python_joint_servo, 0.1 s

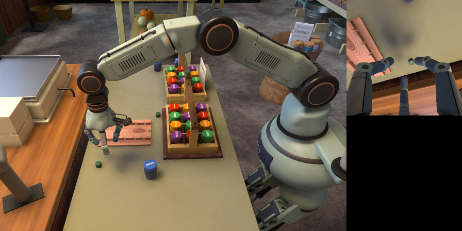R joints -6 47 60 0 65 -36, 626 64 91, 0 1 -100, 75 66 0, 53, tips 0 -34 147, 30 17 147, -30 17 147. Torso joints 268. Base. Camera 436 700 715, -4 -78 -63, -100 4 1
arm.servo_j([-0.097, 0.819, 1.051, -0.007, 1.129, -0.621])
arm.gripper.move(0.053)
arm.move_thumb(0.000, -0.034, 0.147)
arm.move_index(0.030, 0.017, 0.147)
arm.move_middle(-0.030, 0.017, 0.147)
torso.move(0.268)
base.move(0.000, 0.000, 0.000)

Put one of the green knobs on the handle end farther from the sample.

arm.servo_j([-0.114, 0.945, 0.880, -0.014, 1.163, -0.707])
